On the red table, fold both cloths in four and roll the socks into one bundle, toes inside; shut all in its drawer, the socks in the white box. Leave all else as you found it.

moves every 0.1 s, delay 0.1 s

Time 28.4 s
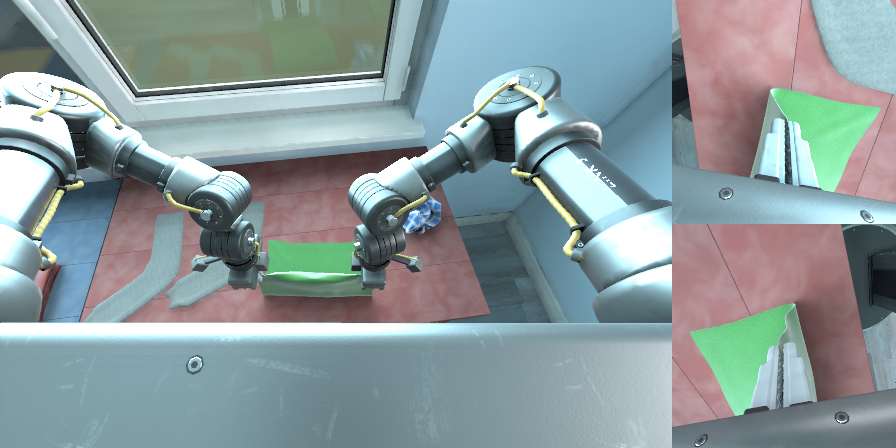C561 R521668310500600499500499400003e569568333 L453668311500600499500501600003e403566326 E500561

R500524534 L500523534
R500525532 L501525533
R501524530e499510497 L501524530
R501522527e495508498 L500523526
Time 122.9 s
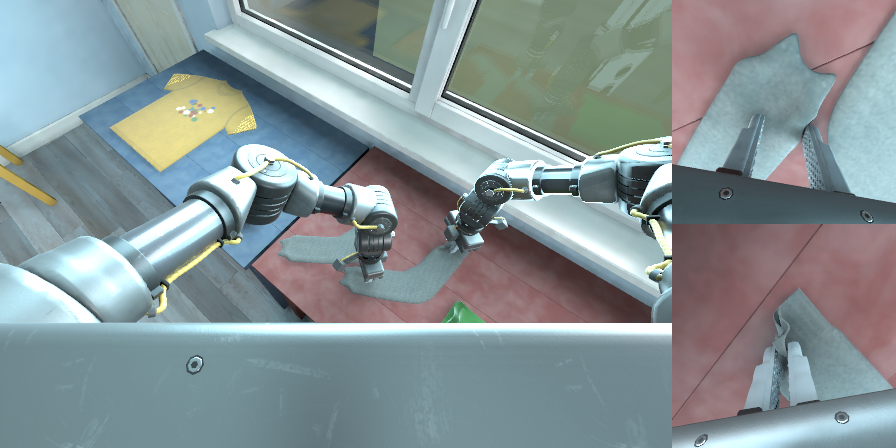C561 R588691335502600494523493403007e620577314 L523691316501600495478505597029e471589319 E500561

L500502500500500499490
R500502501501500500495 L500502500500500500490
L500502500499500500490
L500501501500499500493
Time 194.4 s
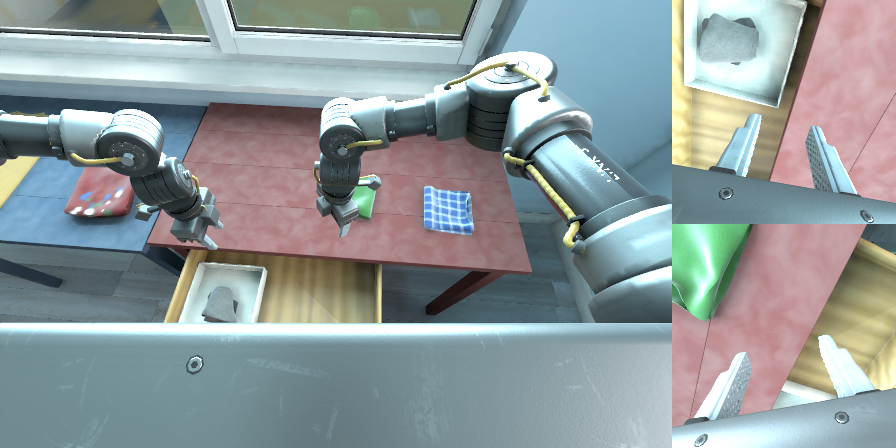C561 R503655339494600499544502410066e562563333 L434651329505600499507500600045e378553314 E500561

R524500520499519503500 L557504538500504496500e552506533
R526501521499519504503 L559504540500504496506
R528501522499520504500 L561504541500505497500
R527501521499519504500 L560504540500504497507
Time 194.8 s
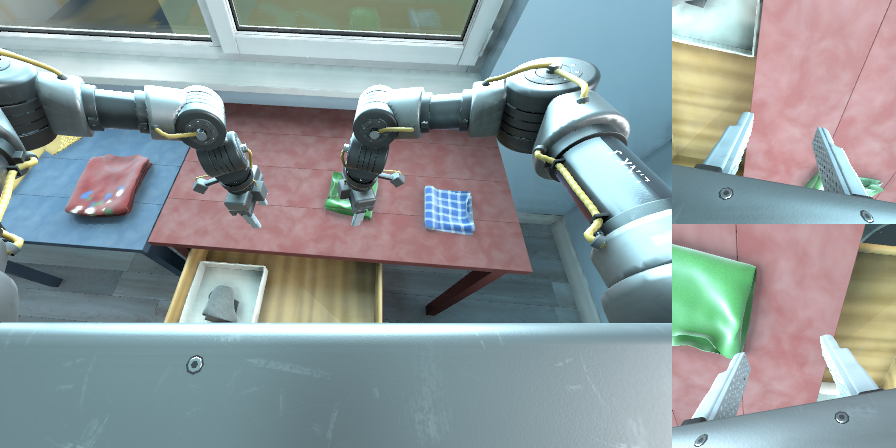C561 R515655348489599500517502401069e577564333 L459653346510599498513501599058e401556327 E500561

R526501521499519503500 L559504539501504496500
R525500521499519503503 L558503539501504496507
R525500522499520503500 L558504539500504496500e567504510
R525501520499518503500 L555504537500504497500
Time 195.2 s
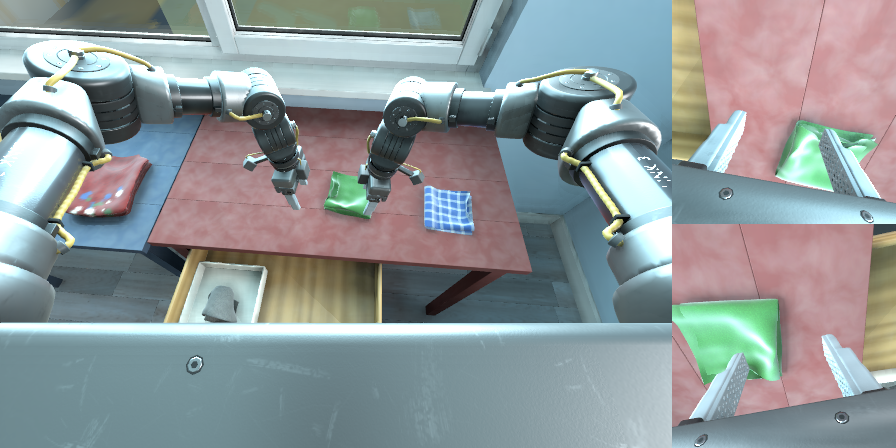C561 R525655357485599502489500401072e588566331 L484655362515599496519501598072e428559334 E500561

R517501512500511502500 L536502525
R506500505
hold
L495499500501500499500
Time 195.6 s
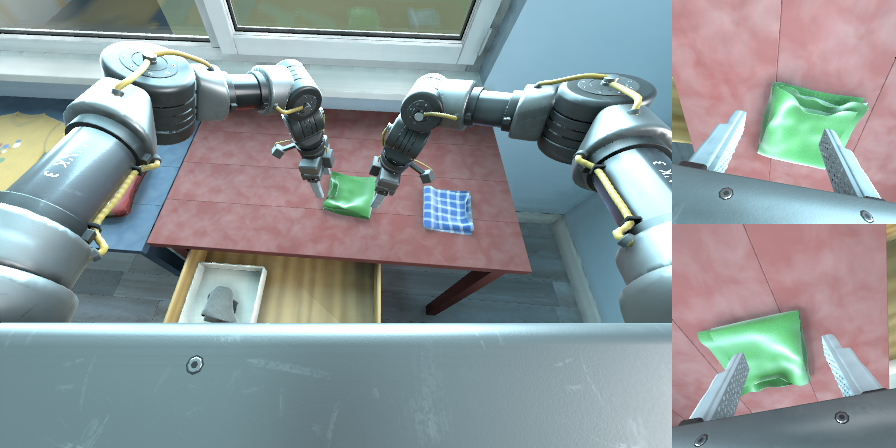C561 R529655360483599504479500402072e590566330 L492655368516599496521500598072e440560334 E500561

hold
R502500500
hold
L502500500
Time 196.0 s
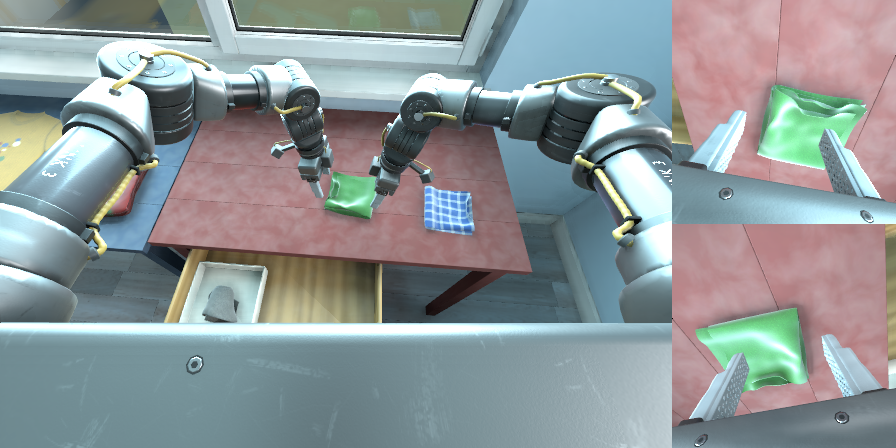C561 R529655360483599504479500402072e590566330 L492655368517599496521500598072e439560334 E500561

L500500500
hold
hold
hold
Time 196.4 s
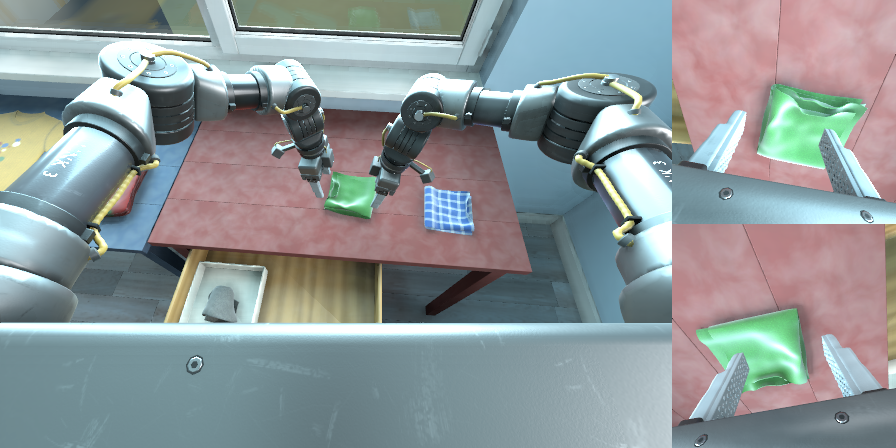C561 R529655360484599504479500402072e591566330 L493655368517599497521500598072e439560334 E500561

hold
R493515496497501500500 L506515493497500502500
R485530491494501500500 L512530486495501503500
R481538489492501500500 L516538482493501503500
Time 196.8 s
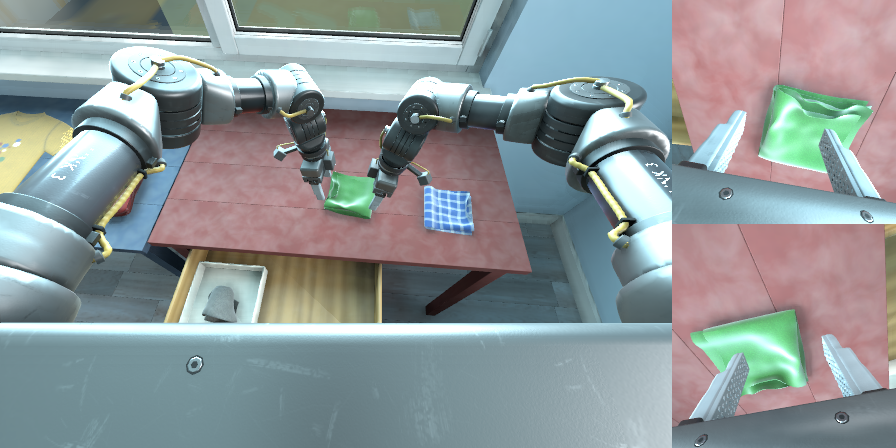C561 R526661359484599500478496402072e587570331 L495661366515599493521504598072e445564333 E500561

R483537490493501500500 L515536483494501503500
R487533492495500500500e476518498 L511532486495501503500
R492527495497500500500e481513498 L506526491
R496521498 L503521496499500501500
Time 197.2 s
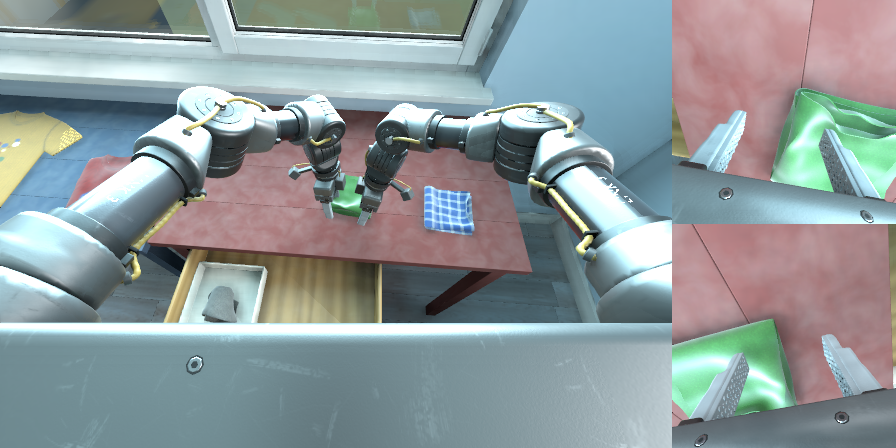C561 R521675355484598492478488403072e576578330 L500675360511598485522512597072e458575328 E500561

R499518499 L501518499
R500511500 L500512500
R500504498 L500505498
R500502486500499500500 L498504485500498500500
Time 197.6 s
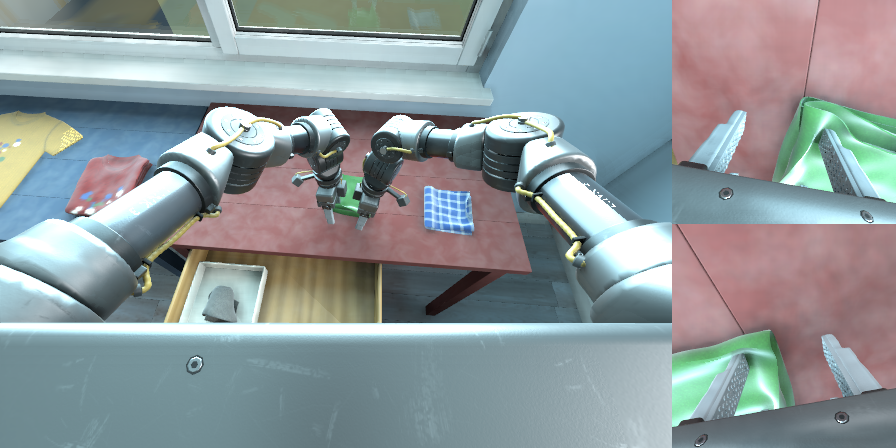C561 R520679355483598492478489403072e574581329 L500679360511598486522511597072e462578327 E500561

R499502474499497500500 L497503471499497500500
R498502467499496500500 L496502463499497500500
R497502465499496500500 L497502462498497500500
R498502465499497500500 L497502462498496500500e475503502
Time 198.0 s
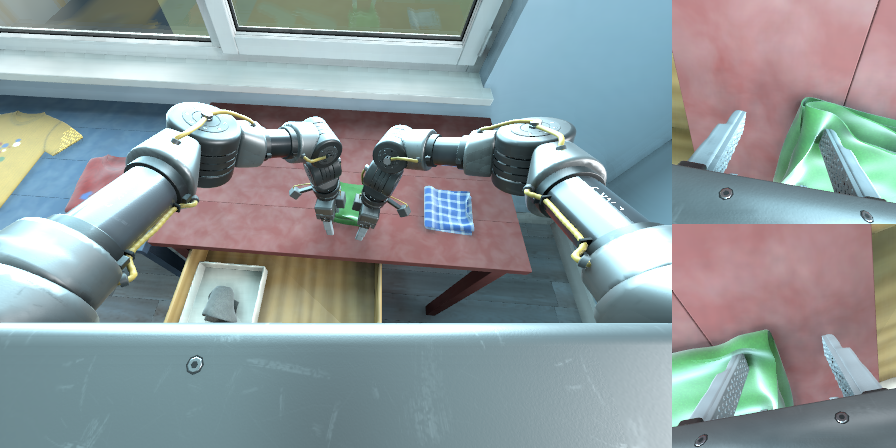C561 R520679344484598492482489402073e580583328 L499679348511599487518511598072e447579329 E500561

R499502465498497500500 L497502462498496500500
R499502465498497500500 L497502462498497500500
R498502465499496500500 L497502462498497500500
R497502465499496500500e504505497 L496502462498497500500
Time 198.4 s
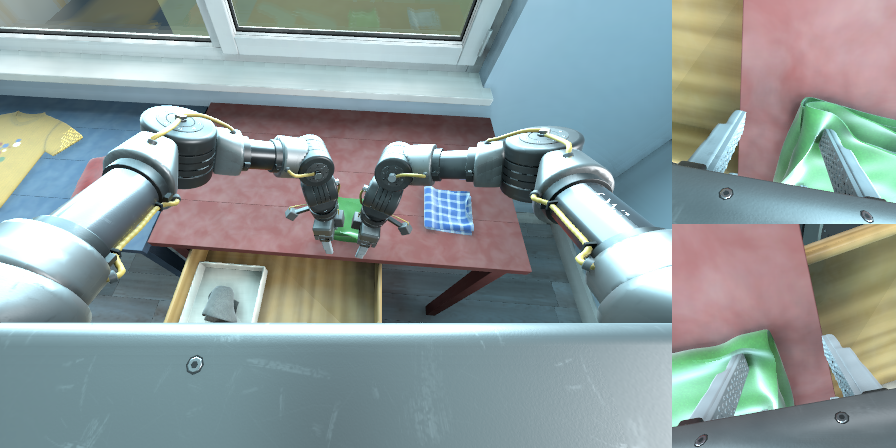C561 R519679330485598491487489401073e584586326 L498679333512599488513511599072e439580329 E500561

R498502465498496500500 L496502462498496500500
R499502465498497500500 L497502462498496500500
R499501467500497500500 L497502465500497500500
R500499480510498500500 L498500479510498498500
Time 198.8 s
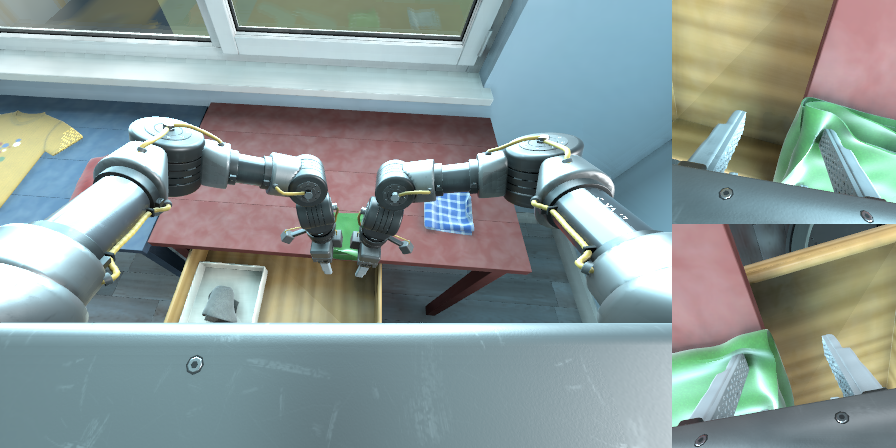C561 R518679317485599491491490401073e585588324 L497679319513599489508510599072e434584327 E500561

R500497496522499500500 L499497494521499496500e491503498
R500496506528499500500 L500496505528500495500
R500498509530499500500 L501497509530500496500
R501502511531500499500e486517494 L501502511530500497500
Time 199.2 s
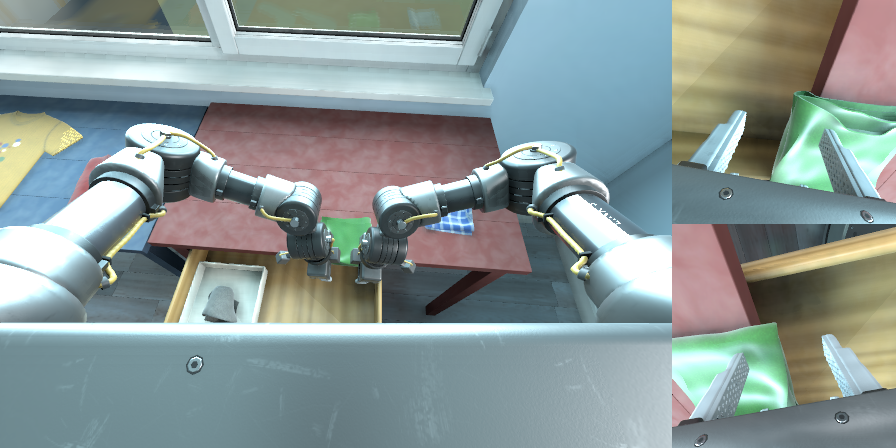C561 R518679318485595526493526404072e584592323 L497679319518595524507474596072e431587326 E500561

R501505512530500498500 L502505513530500497500
R500506514531500498500 L502507513531500497500e517512495
R500506512529500498500 L500505511529500498500e532500500
R501503508519500499500 L500501508519500499500e528496502
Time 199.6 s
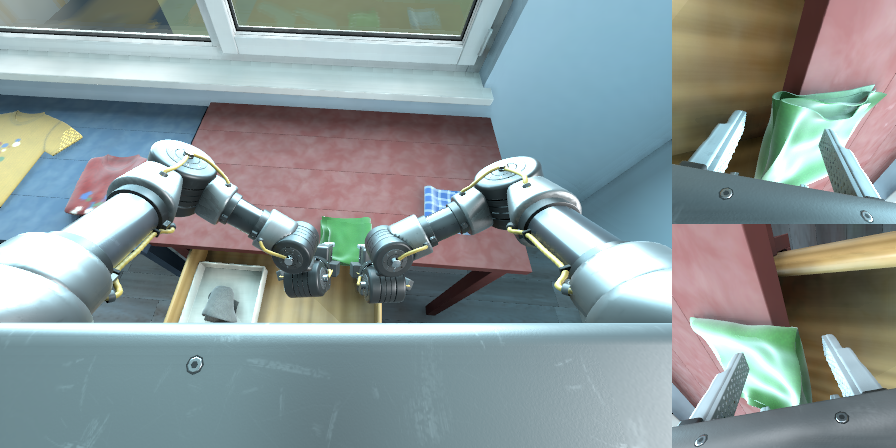C561 R518681322487577563494563422072e574598320 L498681324521577561506437578072e439592324 E500561

L500500504e513497501
Le502499501
hold
hold
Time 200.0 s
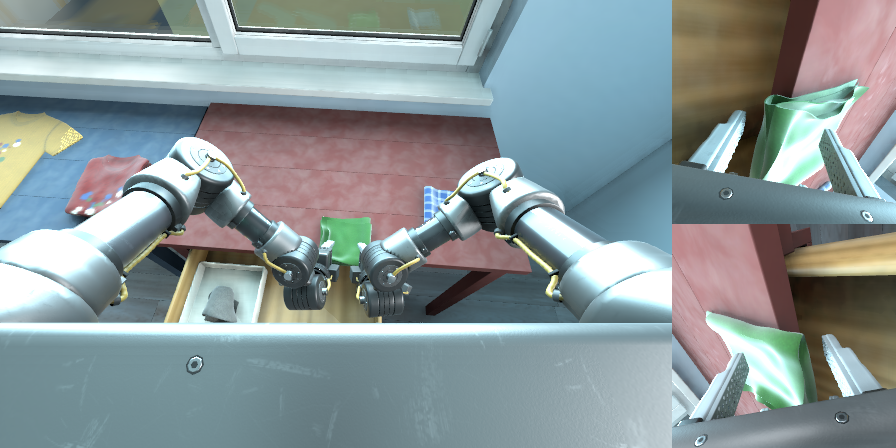C561 R518681323487572568494568427072e571598320 L497681325521572566505432573072e442591324 E500561

hold
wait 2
L499500499
L498500499
hold
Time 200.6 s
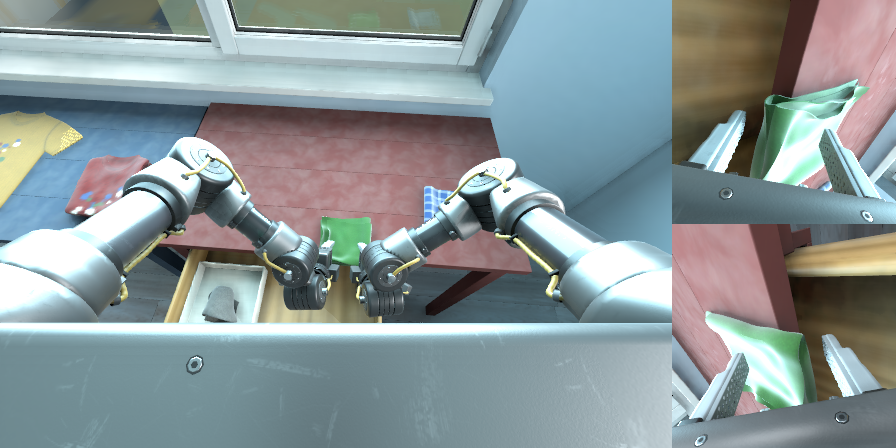C561 R519681323488572568494568427072e571598320 L497681325521572566505432573072e442591324 E500561

hold
hold
R500499500500500500460 L500499500500500500460
R500499500500500500460 L500499500500500500460
R500500500500500500460 L500500500500500500460
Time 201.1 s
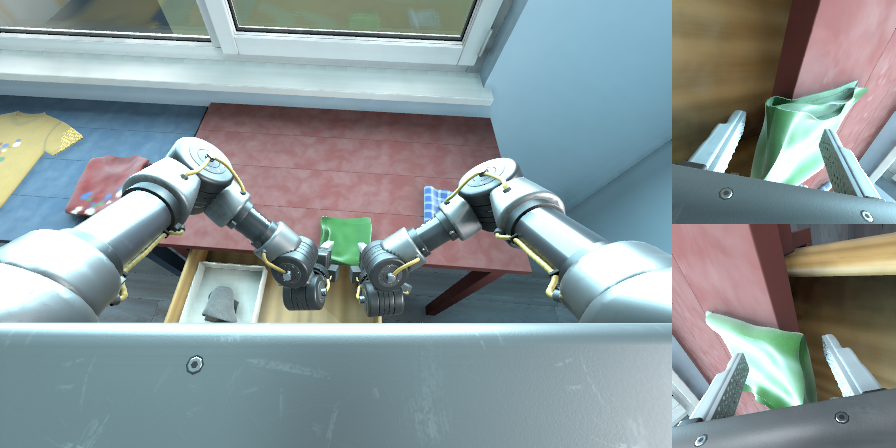C561 R519681323488572568494568427072e572599320 L497681325521572566505432573059e441591324 E500561

R499500500500500500460 L500500500500500500460
R499500500500500500460 L500500500500500500462
R500500500500500500463
hold
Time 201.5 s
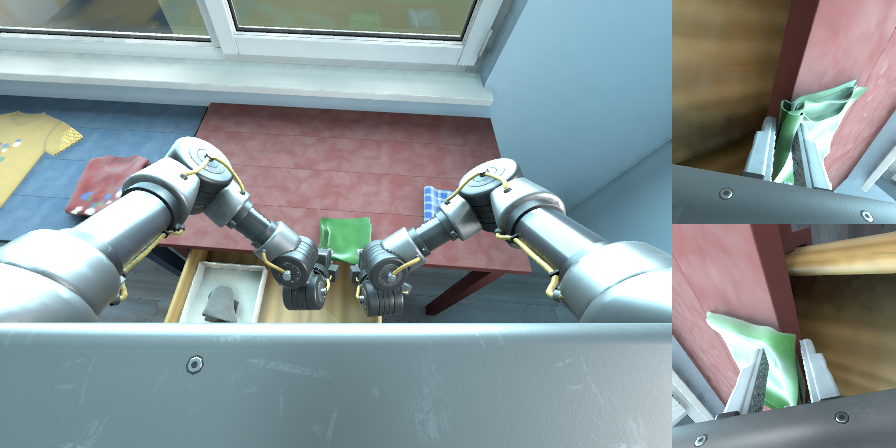C561 R518681323488572568494568427015e571599320 L497681325521572566505432573012e441591324 E500561

hold
hold
hold
R500498499497500500500 L500497500497500500500
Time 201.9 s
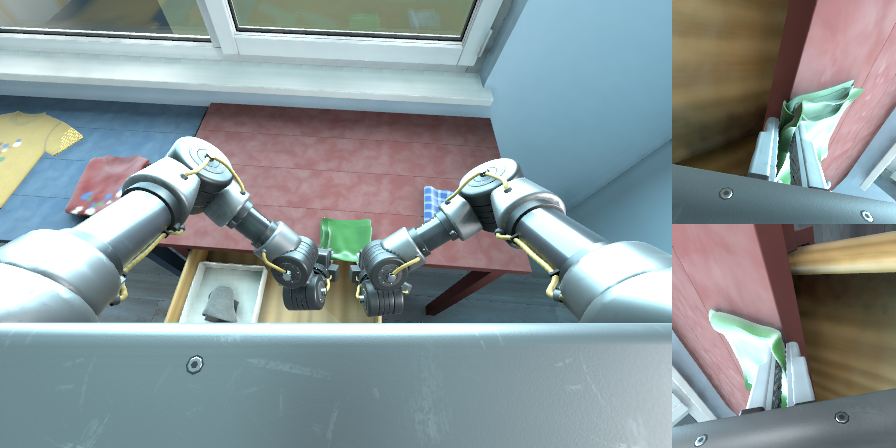C561 R518681324487572569494568427007e572599320 L497681325521572566505432573012e442591324 E500561

R500489500493500500500e531511490 L500488501493500501500
R500483501490500501500e541519480 L500483502491500501500
R500481502491500501500e534526473 L500482503492500500500e469514491
R498481502493500501500e521536463 L500483503493500500500e481512490
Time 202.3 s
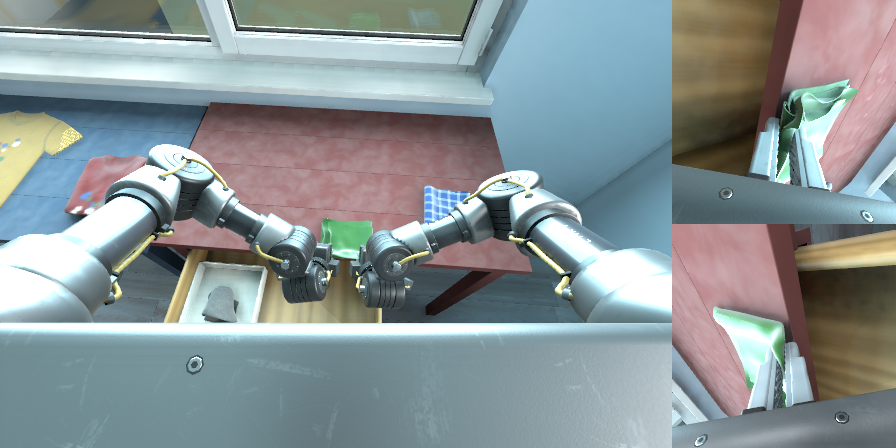C561 R518675324487578561494561421006e585606313 L497675325521578559506439579012e429596321 E500561

R502487502496500500500e512535464 L500487502495500501500e488511491
Re506521478 Le494508494
R502499501 L500498501500500500500
hold
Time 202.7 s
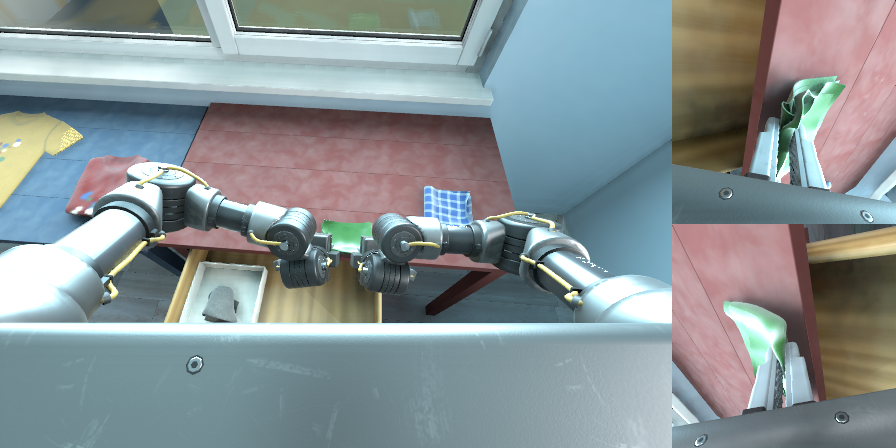C561 R518672325487581557494556418006e588615304 L497671326521582554506444582012e426599319 E500561

hold
hold
Re501503497
Re506508490
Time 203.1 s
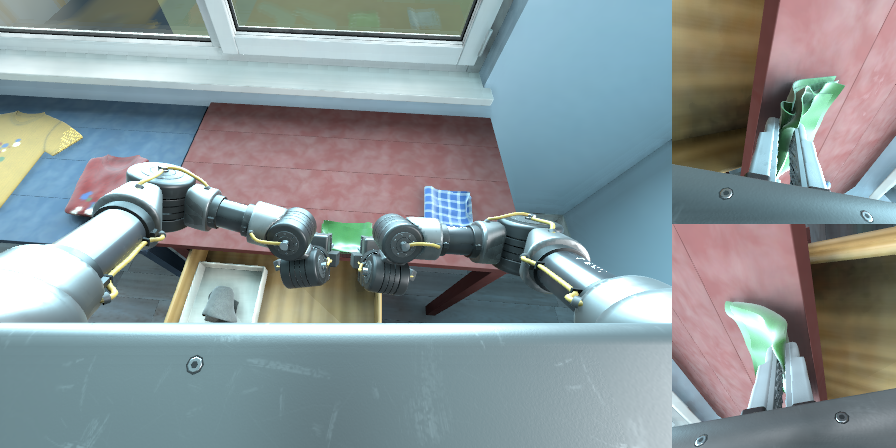C561 R518672325487581557494557418006e588615304 L497671326521581554506444582012e426599319 E500561

Re512510485
Re515507485
Re516504489
Re515501491
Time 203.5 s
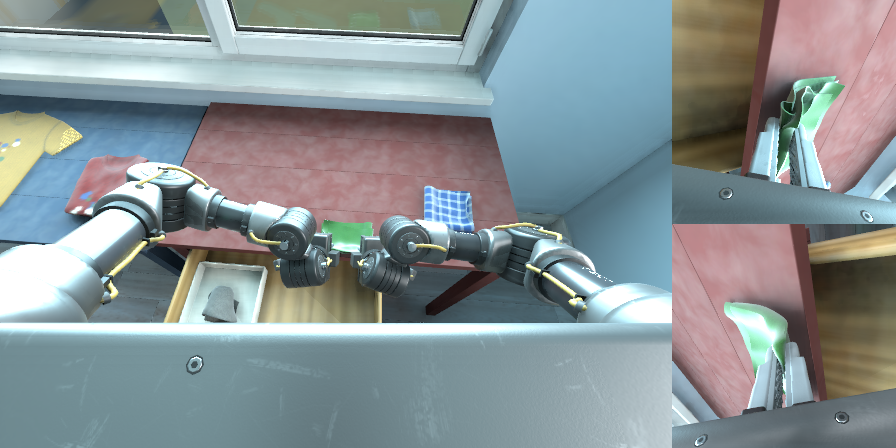C561 R518672325487581557494556418006e593618298 L497671326521581554506444582012e426599319 E500561

Re514500493
Re513499494
Re513498495
hold
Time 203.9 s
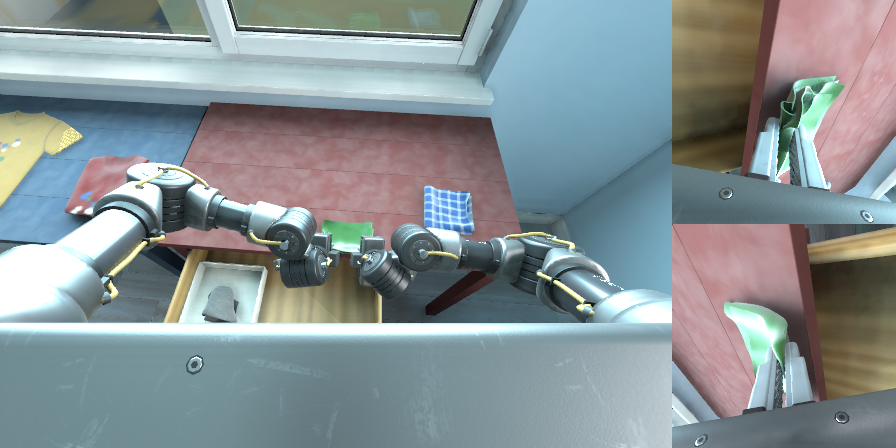C561 R518672325487581557494556418006e598619294 L497671326521581554506444582012e426599319 E500561

Re510496498
hold
Re509497497
hold
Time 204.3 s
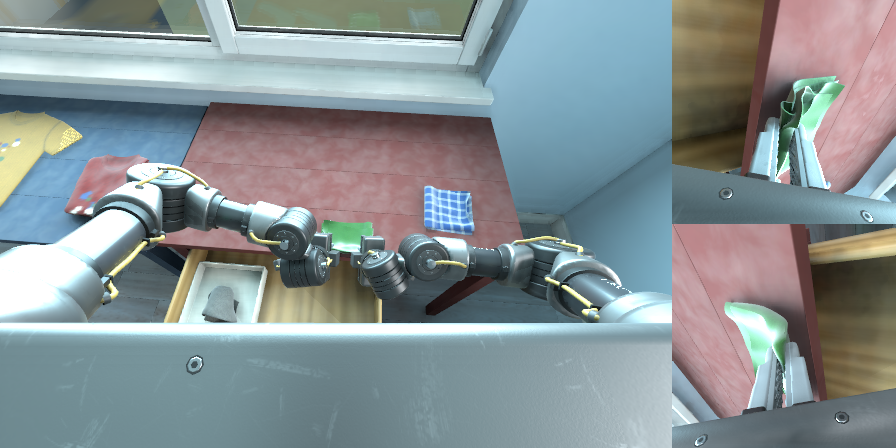C561 R518671325487581557494556418006e601618293 L497671326521581554506444582012e426599319 E500561

R499497500499500501500 L499498500499500500500
R495488502497500501500e496525462 L497491502497500500500e501494503
R495485502495500500500e486541436 L495485503495500501500e504486509
R497482502495500500500e473538440 L495482503495500501500e507479513
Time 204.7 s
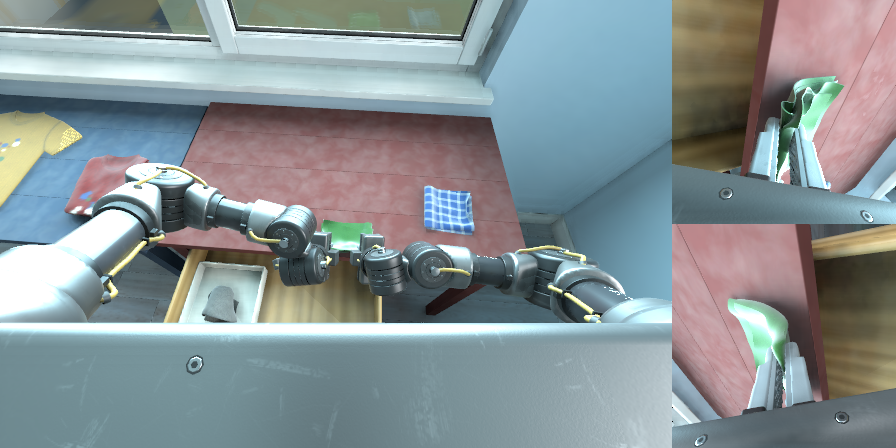C561 R517669325486584552494552415006e599629275 L496668327521583551506447585012e426596320 E500561

R497480505496500500500e467526459 L495483503495500501500e507475515
R495477506493501500500 L494478506492500501500e505461520
R492467508490501500500 L491468507489500501500e502441525
R491460508487501501500 L489459508486500501500e497426524
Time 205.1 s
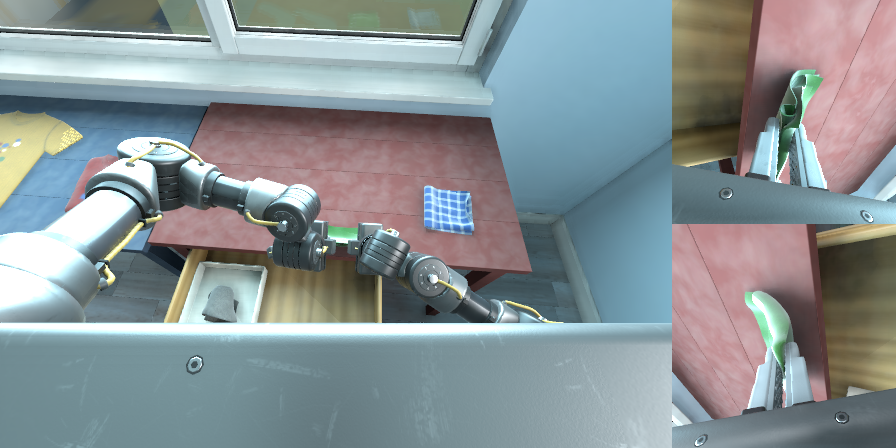C561 R515658328486589544494544410006e578640259 L494658329520588542507456590011e427580328 E500561

R490457506486501501500 L487456508485500502500e490427518
R492466505489500500500 L490465506488500501500e488449508
R496482503493500500500 L495482503e492477502
Le497495500
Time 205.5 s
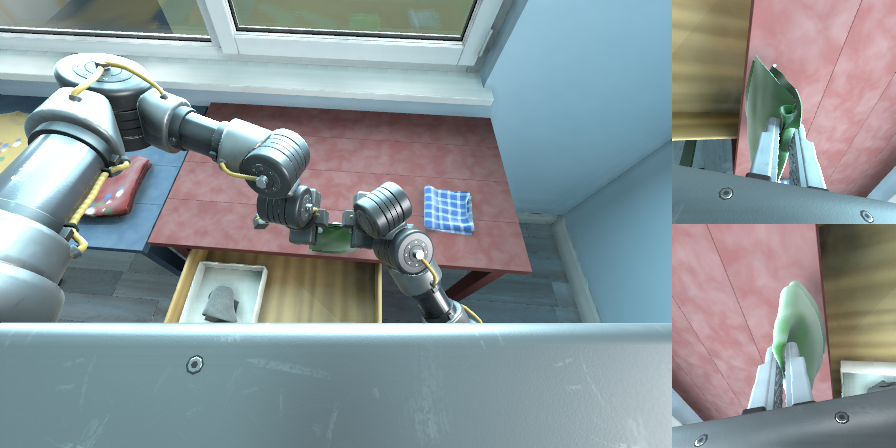C561 R512645330485594530493529405006e558639263 L490645331519594528507470595011e424560333 E500561

hold
hold
hold
B500500502
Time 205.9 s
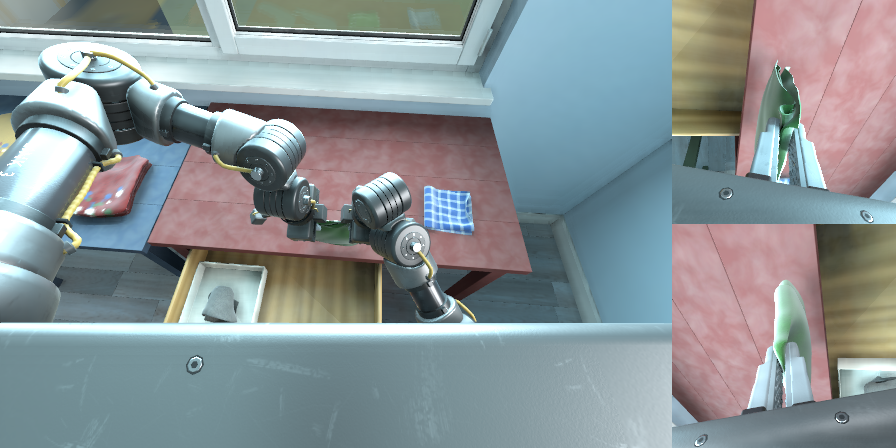C561 R511645330485594530493529405006e557639263 L490645331519594528507470595011e423559333 E500561

B500500512
B500500530
R499500499 B500500546
L497500500500500500500 B500500554
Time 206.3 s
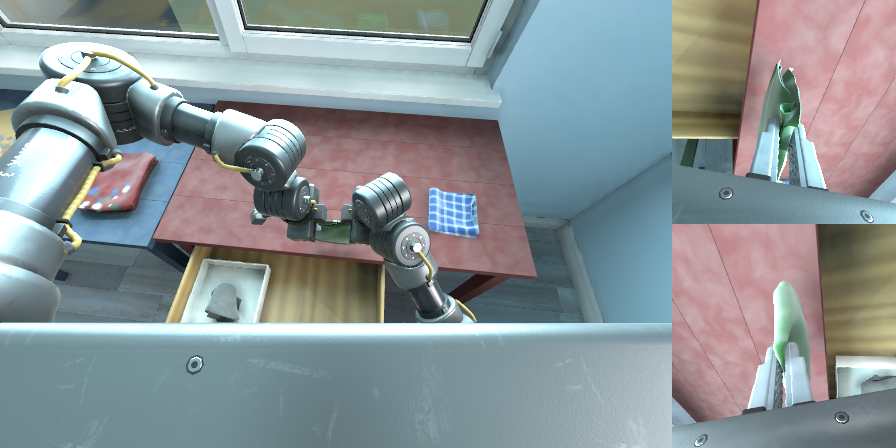C561 R511645330484594530493529405006e556639264 L490645331519594528507471595011e421559331 E500561

B500500551
R500500500 B500500541
B500500523
hold
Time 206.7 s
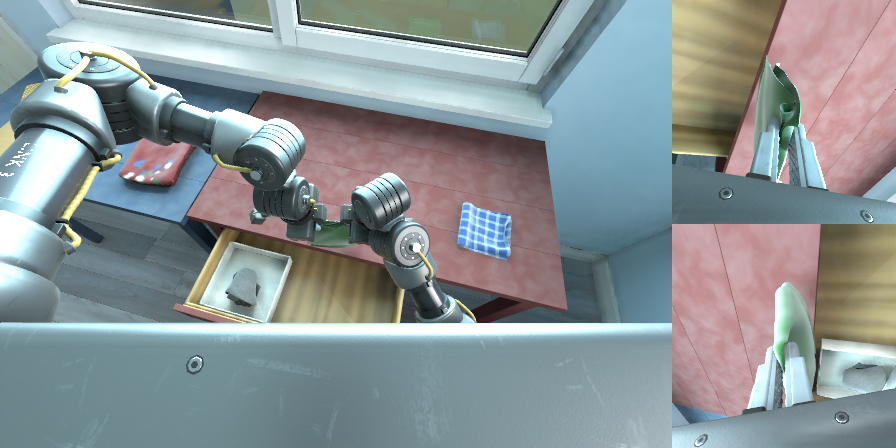C561 R512645330485594530493529405006e558639263 L490645331519594528507471595011e424559333 E500561

R503500500500500500500 L502500500
hold
hold
hold
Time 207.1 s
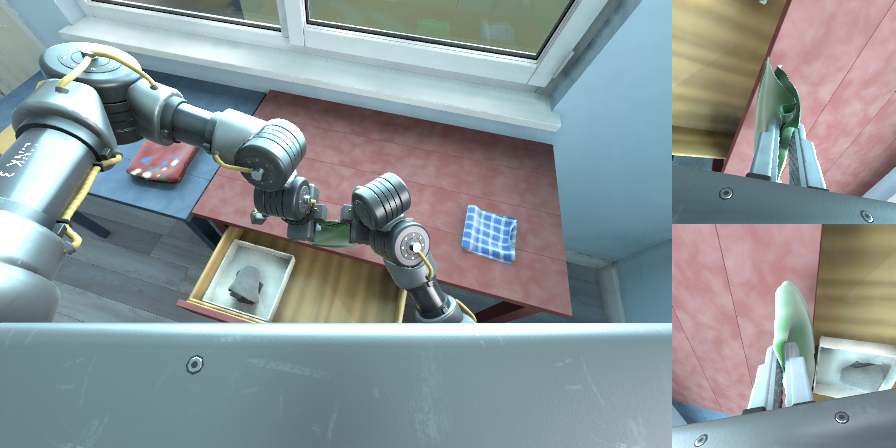C561 R511645330485594530493529405006e557639263 L490645331519594528507471595011e423559333 E500561

hold
hold
hold
L500500500
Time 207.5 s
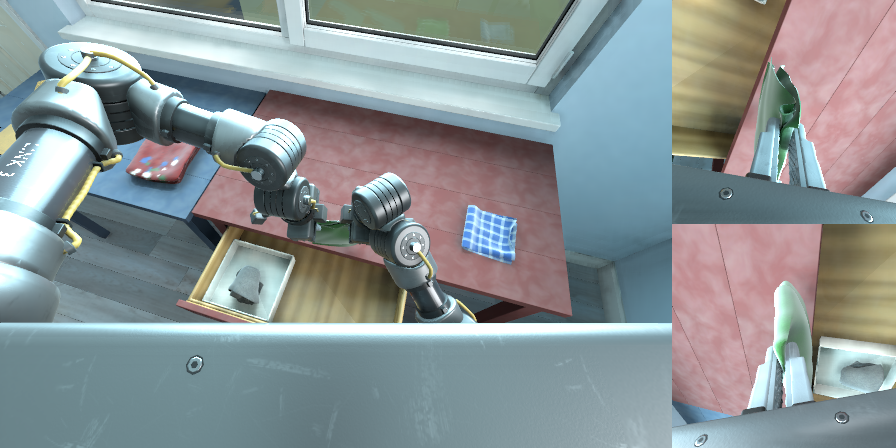C561 R511645330485594530493529405006e558639263 L490645331519594528507471595011e424559333 E500561

hold
hold
hold
hold
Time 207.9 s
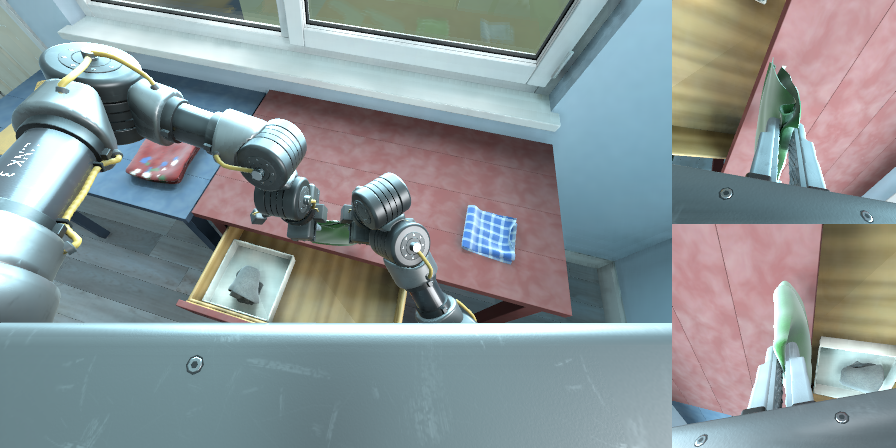C561 R512645330485594530493529405006e558639263 L490645331519594528507471595011e424559333 E500561

Re513498510
Re525496520
Re528494525
R500500500e525492525
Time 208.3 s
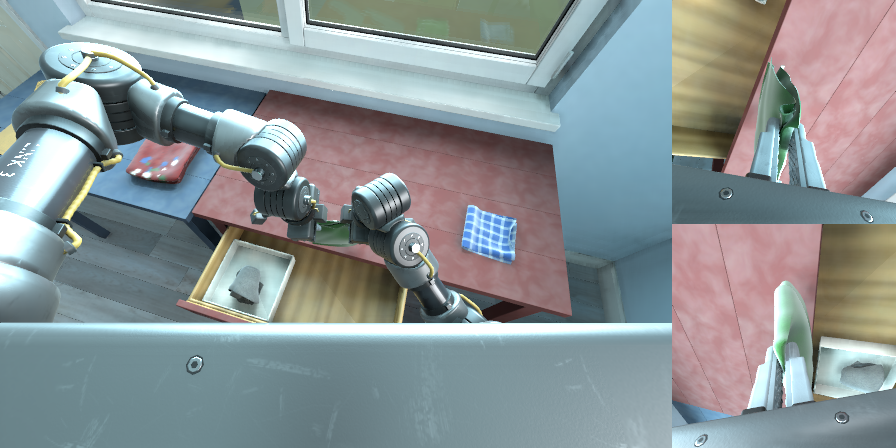C561 R512645330485594530493529405006e566638270 L490645331519594528507471595011e424560333 E500561

Re524490527
Re522488528
Re519486528
Re517484529
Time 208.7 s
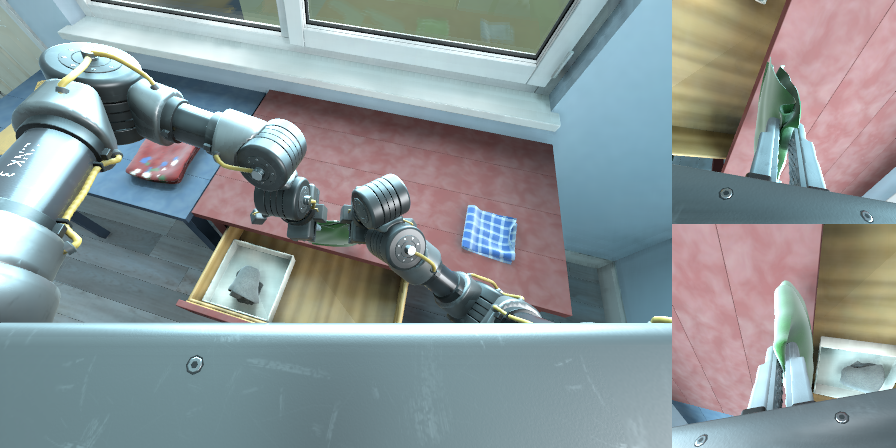C561 R511645330485594530493529405006e575633281 L490645331519594528507471595011e424559333 E500561

Re515482530
Re511485524
hold
hold
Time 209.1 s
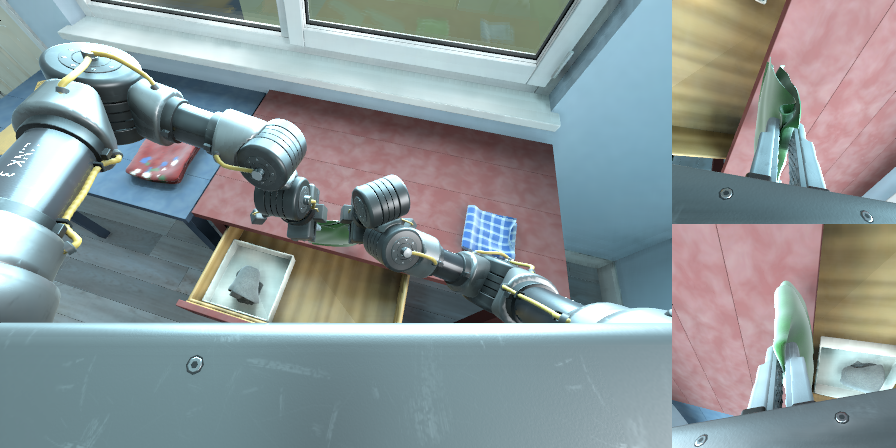C561 R511645330485594530493529405006e579627290 L490645331519594528507471595011e424559333 E500561

hold
hold
hold
hold
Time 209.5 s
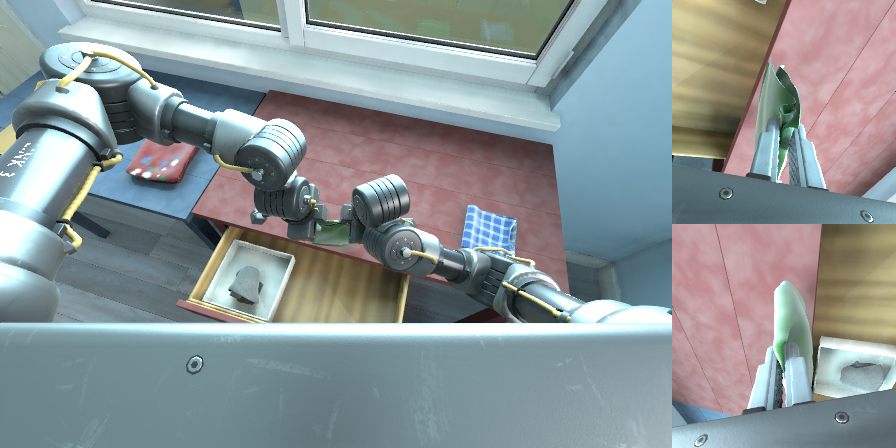C561 R511645330485594530493529405006e579627290 L490645331519594528507471595011e424560333 E500561

B497500500
B486500500
B473500500
B465500500
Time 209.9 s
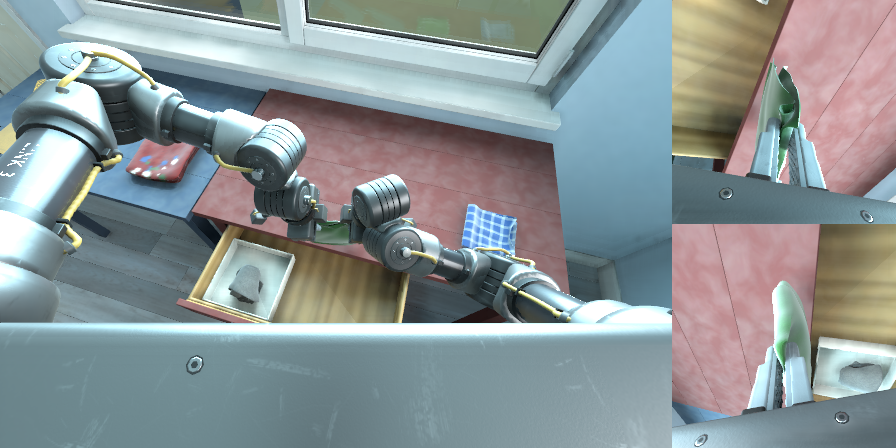C562 R511645329485594529493528404006e579627286 L490645330519594527507471596011e424559329 E500561

B468500499
B481500499
hold
hold
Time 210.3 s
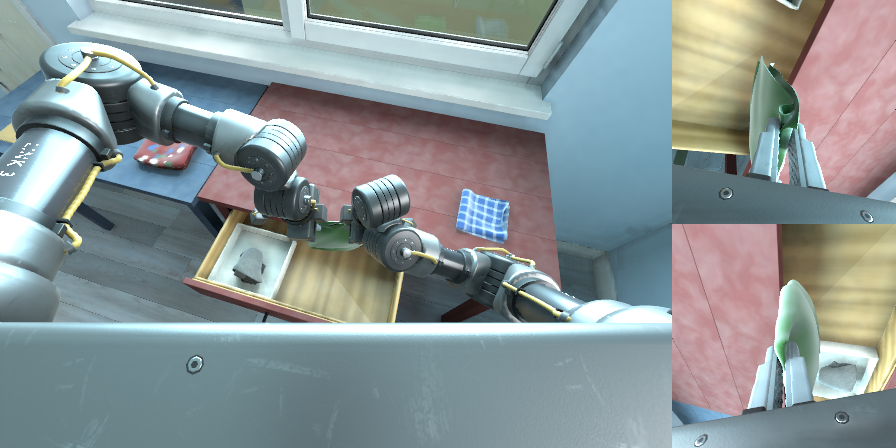C561 R511644331485594531493530405006e579627293 L490644332519594529507470595011e424560336 E500561

hold
R500499498
hold
hold
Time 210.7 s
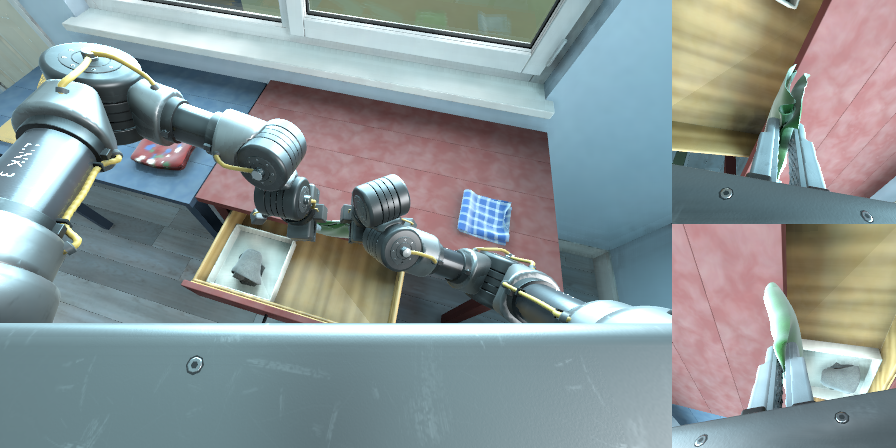C561 R511645330485594530493529405006e579627290 L490645331519594528507471595011e424559333 E500561

hold
hold
hold
hold
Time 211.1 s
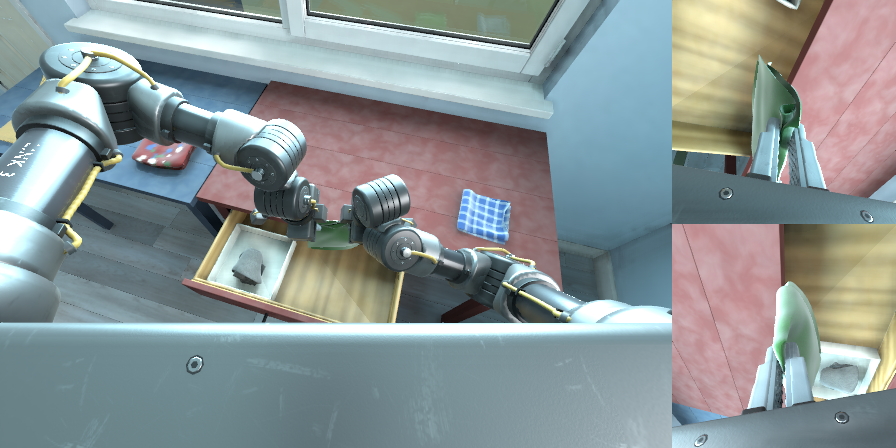C561 R511645330485594530493529405006e579627290 L490645331519594527507471595011e424559333 E500561

hold
hold
hold
R493521502499505500500 L494521506499505500500
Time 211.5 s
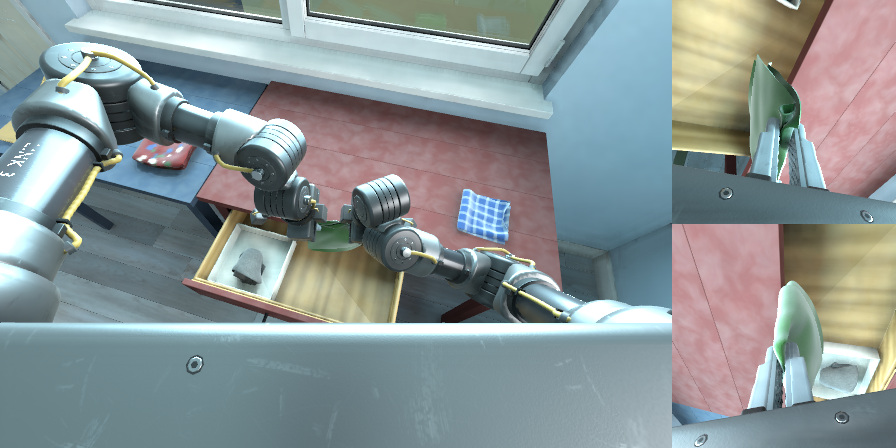C561 R511645330485594530493529405006e579627290 L490645331519594528507471595011e424560333 E500561

R486542502498510500500 L488542510498510500500
R482552503497512500500 L483553513497512500500
R482550504498512500500 L483551514498512500500e474533485
R485550506499509500500 L485551513498509500500e482530486
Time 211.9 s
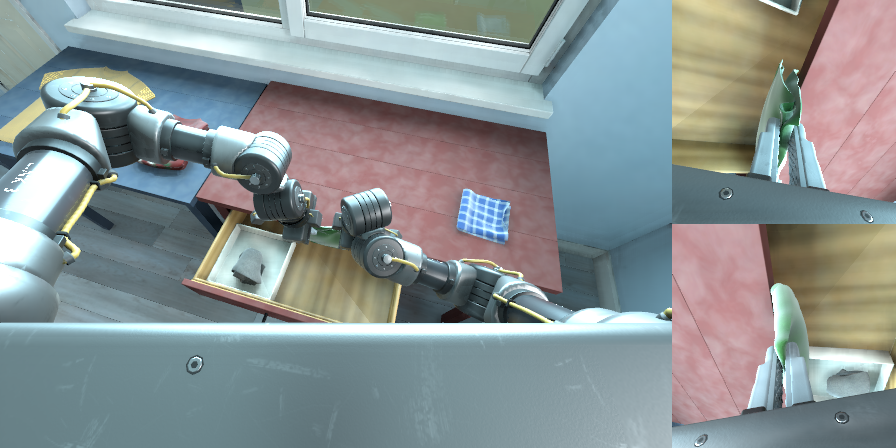C561 R506661331489595528480526405006e570633281 L486661335521595522520474595011e413574328 E500561

R488547508500505501500 L489548511499505500500e490527488
R490545502499502501500 L490545504e494526488
R490542493499501500500 L489541495499501500500
R490537480498501500500 L488537481498501500500
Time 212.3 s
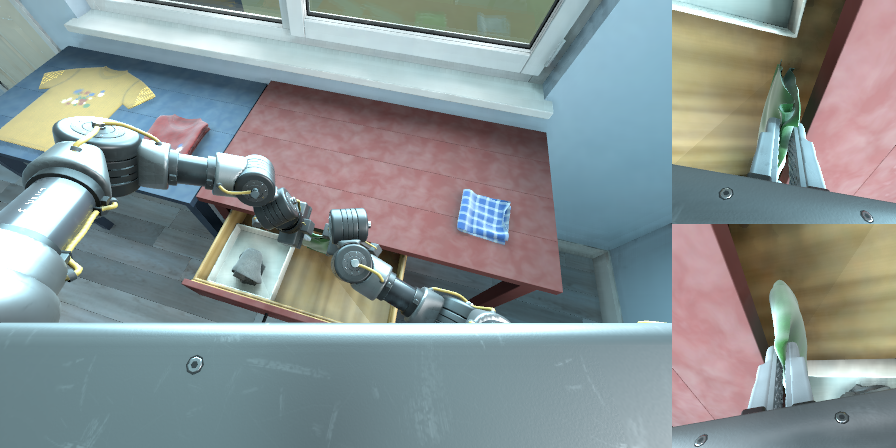C561 R501680333490596527474523406005e553638264 L481680338522596518526476594011e410584323 E500561

R489533469497500501500 L489533470497500501500
R490531465497500502500e491505465 L490531465496500501500
R491533465496500501500e497505468 L491532465496500501500
R492532469496500501500e500503474 L491532469496500501500
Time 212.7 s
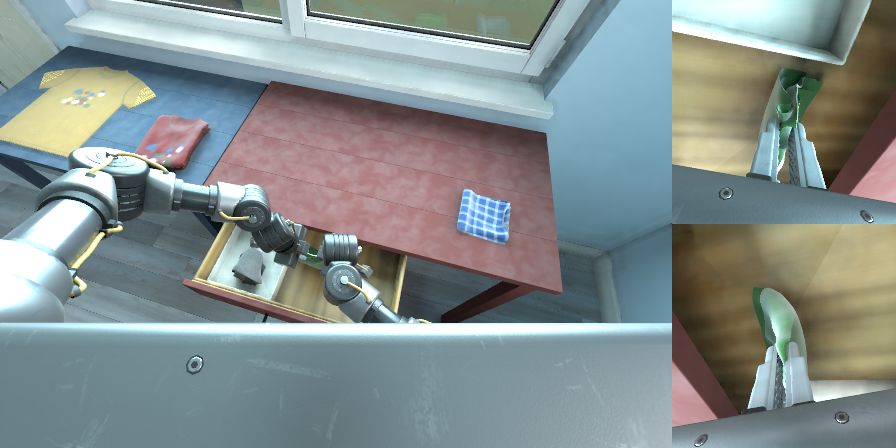C561 R497694321489597523473519406005e549640250 L477694326522597513527481595011e408594317 E500561

R492531471496500502500e500501477 L491531472496500502500
R493528474496500502500e499501481 L493528475496500501500
R494523478496500501500e499500486 L494523479497500501500
R496514487e499500493 L496514487
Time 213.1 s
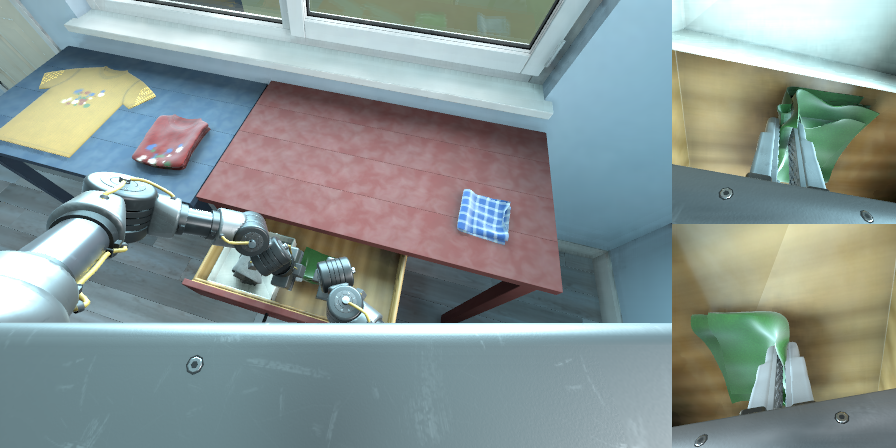C561 R494707309488598518473514405005e549640242 L474707315520598508527487595010e408602312 E500561

R499505496499500501500
hold
hold
hold
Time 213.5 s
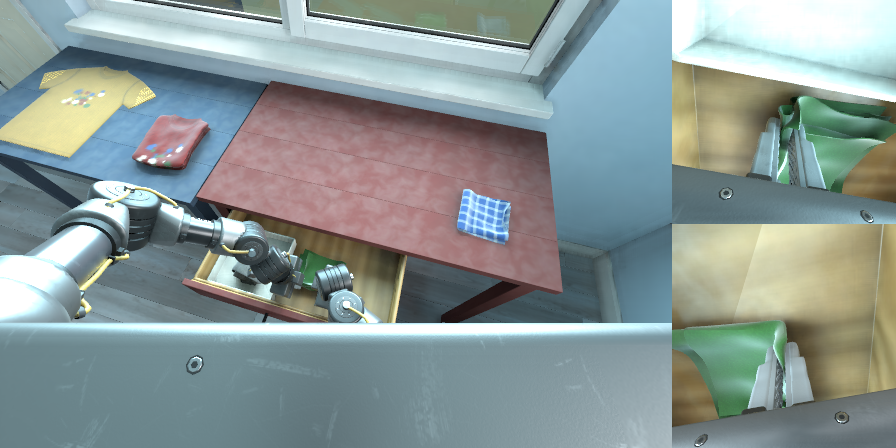C561 R493709307487598516473512404005e549640241 L473709313520598507527487595010e408602312 E500561

hold
Re508501505
R500500500e517503511
Re522503515
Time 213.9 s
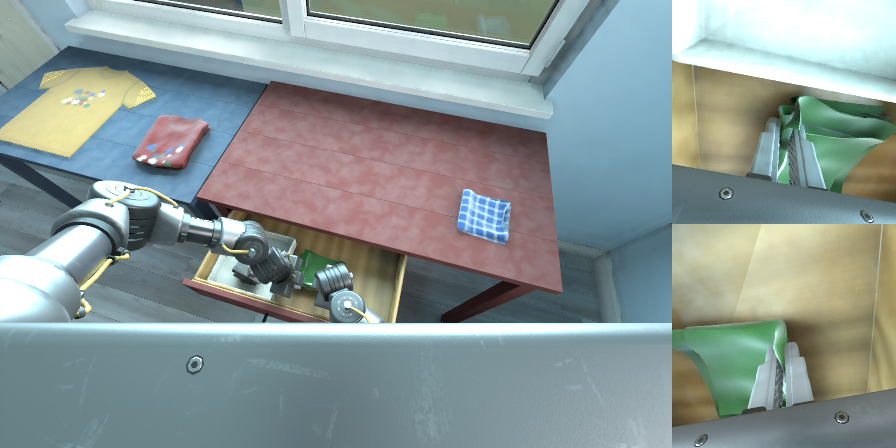C561 R493709307487598516473513405005e552641244 L473709313520598507527487595010e408602312 E500561

Re522502517
Re520500518
Re517500518 L500501500
Re515499519
